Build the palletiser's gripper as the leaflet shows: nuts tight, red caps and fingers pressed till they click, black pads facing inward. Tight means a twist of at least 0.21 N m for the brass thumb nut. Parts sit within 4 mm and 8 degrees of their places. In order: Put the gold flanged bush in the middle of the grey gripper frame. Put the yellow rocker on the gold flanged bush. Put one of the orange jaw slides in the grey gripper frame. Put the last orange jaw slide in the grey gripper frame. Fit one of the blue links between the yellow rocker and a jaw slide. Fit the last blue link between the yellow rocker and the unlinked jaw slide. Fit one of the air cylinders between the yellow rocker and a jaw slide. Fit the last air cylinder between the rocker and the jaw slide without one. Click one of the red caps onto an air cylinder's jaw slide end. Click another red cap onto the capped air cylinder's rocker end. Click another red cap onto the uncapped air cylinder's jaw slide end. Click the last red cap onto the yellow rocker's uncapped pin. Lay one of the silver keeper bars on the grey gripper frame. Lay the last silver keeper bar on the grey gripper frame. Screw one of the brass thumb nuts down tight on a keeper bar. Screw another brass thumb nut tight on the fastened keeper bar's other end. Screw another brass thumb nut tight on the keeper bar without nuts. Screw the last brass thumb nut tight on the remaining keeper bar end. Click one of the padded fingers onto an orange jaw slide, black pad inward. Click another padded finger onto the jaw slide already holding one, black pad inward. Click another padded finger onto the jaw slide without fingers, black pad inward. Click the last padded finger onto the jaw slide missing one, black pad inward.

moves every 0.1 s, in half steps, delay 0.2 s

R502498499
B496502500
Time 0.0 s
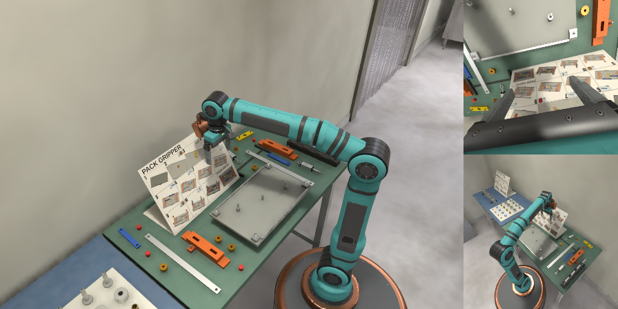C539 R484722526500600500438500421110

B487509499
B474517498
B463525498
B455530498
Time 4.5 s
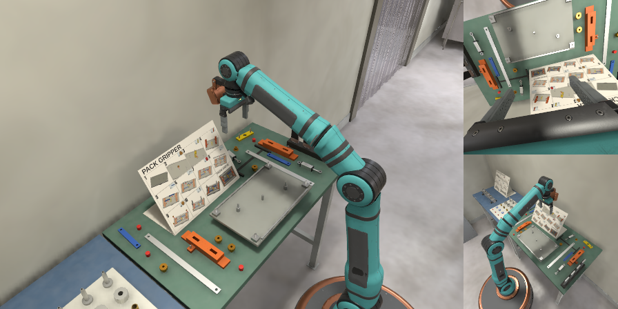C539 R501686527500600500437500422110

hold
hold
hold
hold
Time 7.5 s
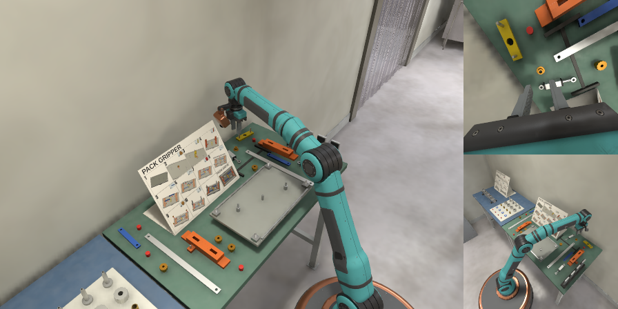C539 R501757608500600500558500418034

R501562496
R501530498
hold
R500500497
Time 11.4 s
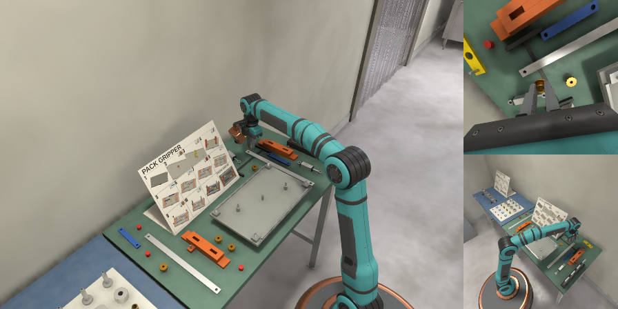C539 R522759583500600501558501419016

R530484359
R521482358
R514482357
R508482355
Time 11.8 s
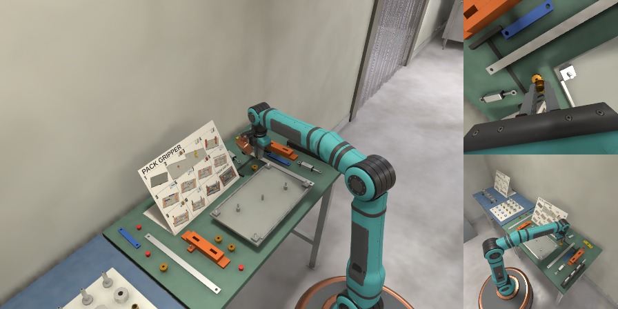C539 R527757560500600501558500419016

R503482355
R501482355
R499482357
R498484356
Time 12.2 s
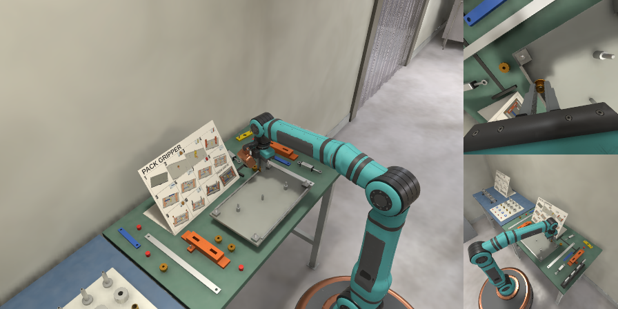C539 R528755536500600501558500419016

R498488358
R498498376
R500506401
R500510438
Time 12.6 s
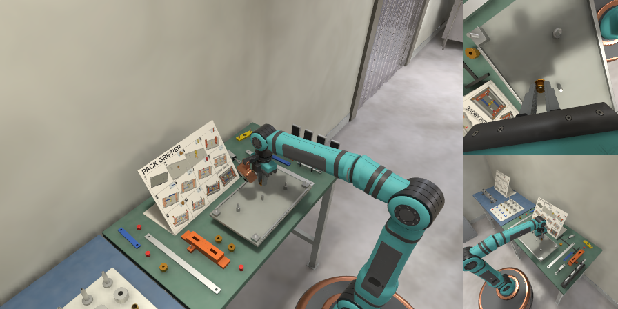C539 R528753513500600501558501419016

R499508470
hold
hold
hold
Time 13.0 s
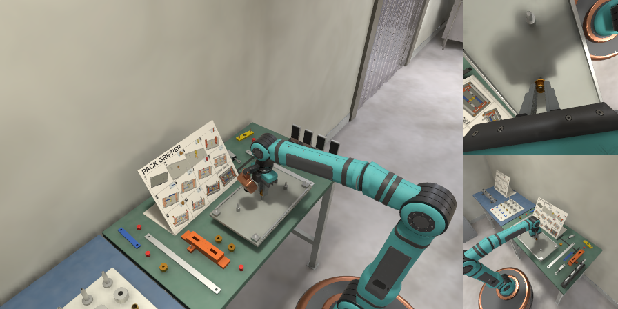C539 R528755505500600500558500419016

hold
hold
R503498500
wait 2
R500500500
R500504500
R500510500
R501516498
R501522498
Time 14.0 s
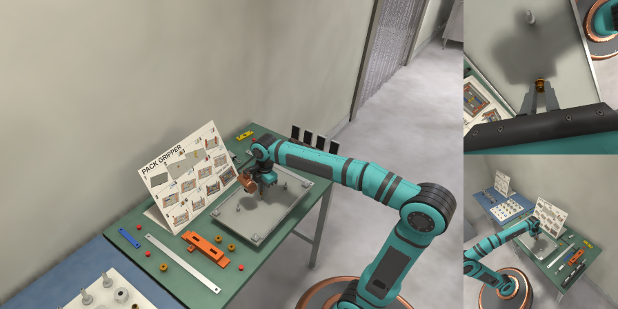C539 R528756506500600500558500419016

R501528498
R501532498
R501530498
R503520500
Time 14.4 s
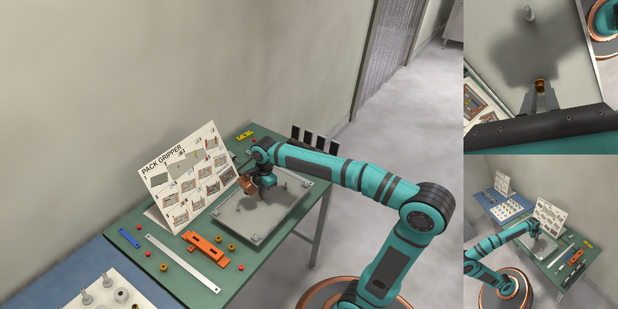C539 R527760506500600500558500419016

hold
hold
hold
R501498498500500500516
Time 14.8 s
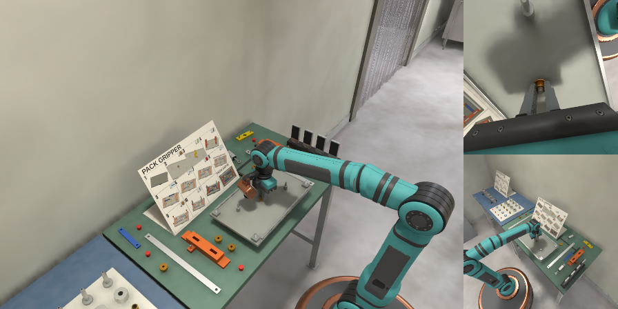C539 R527764506500600500558500419016

hold
hold
hold
R503494500
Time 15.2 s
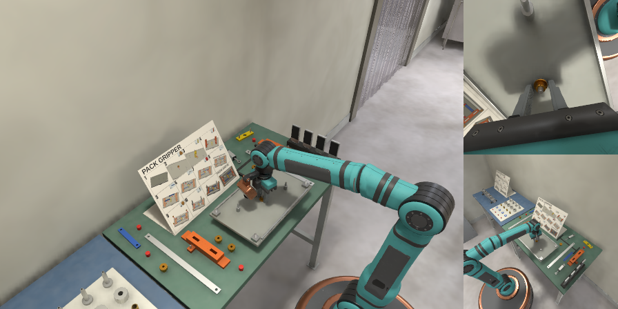C539 R527764506500600500558500419032

R503472500
R501446506
R497420528
R495408555500498500503
R490418589
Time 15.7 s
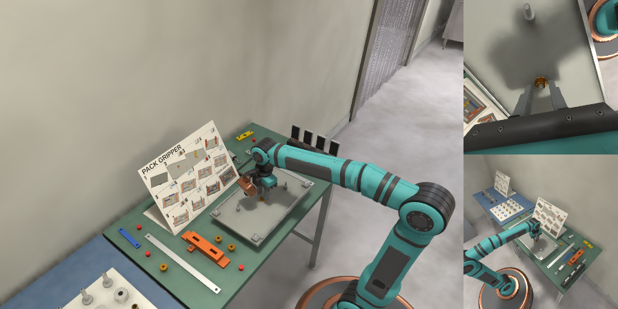C539 R527757507500600500558500419032

R488438615
R486464631500498500500
R486480638500496500500
R487490639
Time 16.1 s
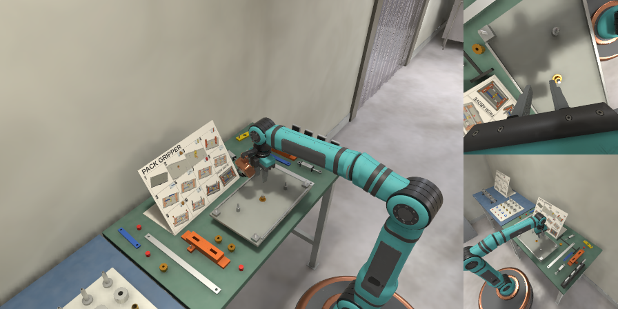C539 R525745524500600500559500419035

R485496641501496498503
R485498642
R485500642
R486500640503498500500
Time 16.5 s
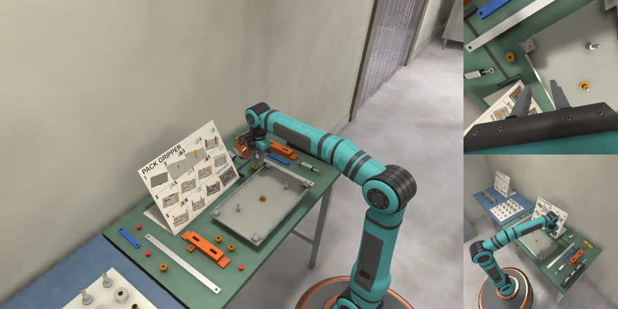C539 R523744547500600499561499421038

R486498639502498501503
R486498639502496501500
R486498639
R485500638
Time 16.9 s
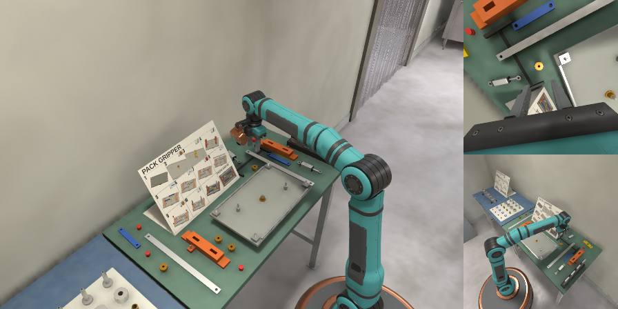C539 R520744571500600499562499422041

R484500638501498498500
R485498640501496498500
R485498640503496500503
R486500638
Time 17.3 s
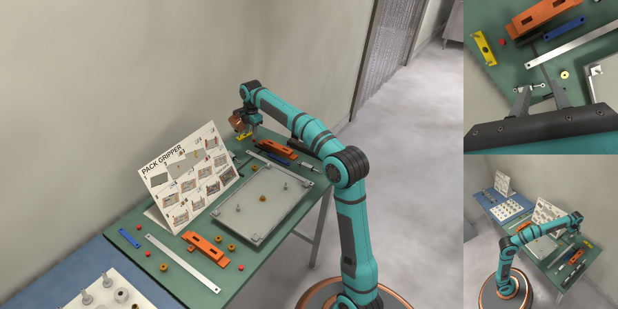C539 R517744595500600499563499423041

R484506635502498501503
R484520632500498500500
R484538628
R487568609501498498500
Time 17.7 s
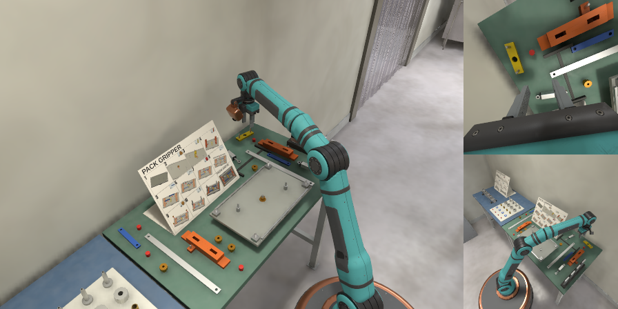C539 R515745618500600499564500424045

R490590586
R496598551
R496586526
R499558507
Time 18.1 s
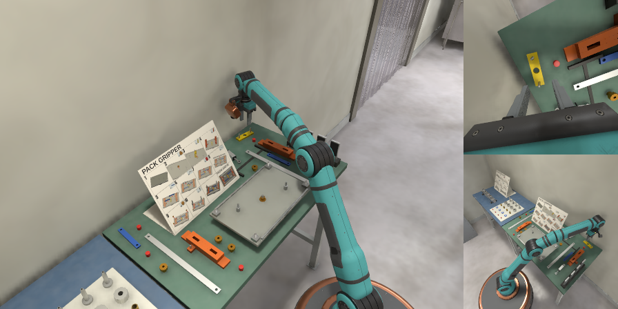C539 R513759635501600499565499424045

R500530500
hold
R500500497
hold
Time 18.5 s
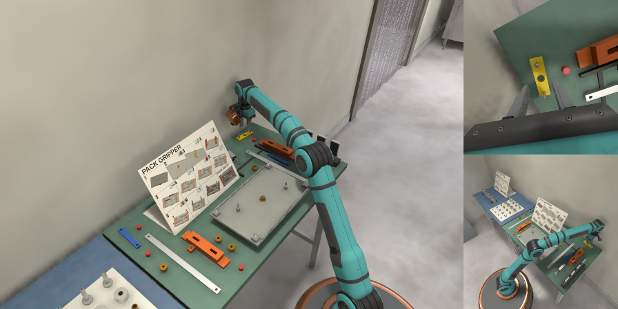C539 R513767636501600500565499424045

hold
hold
hold
R500496494
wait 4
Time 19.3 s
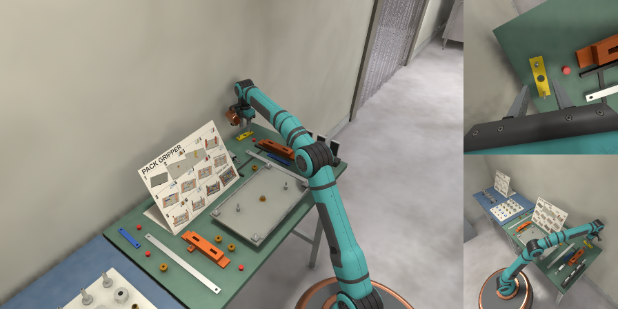C539 R513767636501600500565499424045

R500520497
R500542497
R500556497
R500552497
R500540497502500501500
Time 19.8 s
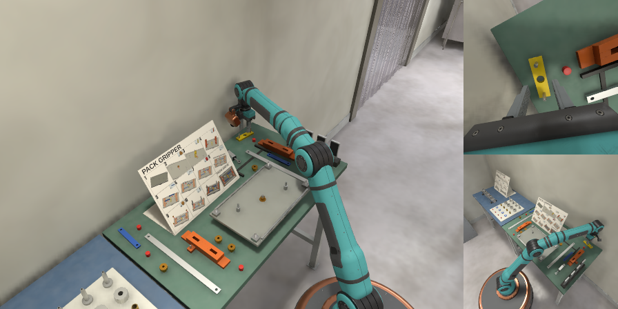C539 R512771636501600500565499424045

R500528497
R500516497
hold
hold
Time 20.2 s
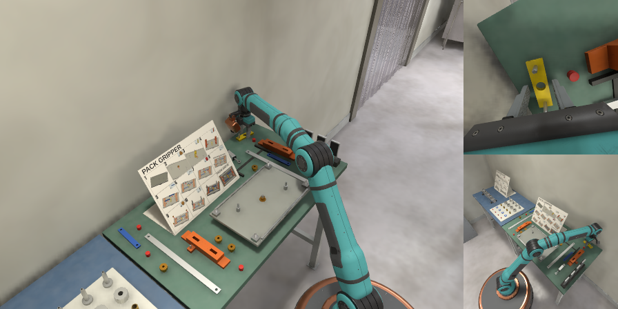C539 R512779636500600500565500424045

hold
R501496498500500500494
hold
hold
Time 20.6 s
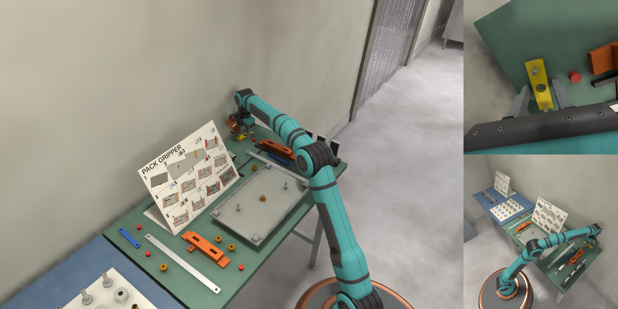C539 R512779636500600500565500424043

hold
R500498497500500500477
hold
hold
